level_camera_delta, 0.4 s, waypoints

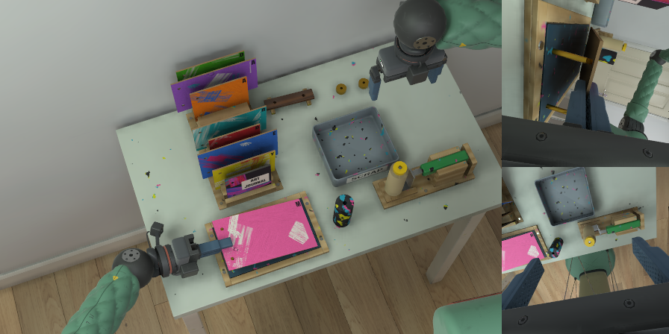R 245 1346 772, 0 100 0, 95 0 30, 110. L -113 1652 556, 93 19 32, 18 -98 6, 2. Base. Camera 1708, -3 91 41, 100 4 0

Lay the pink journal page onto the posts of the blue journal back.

R500500500500500500500 L500506501501499497543 B500500500
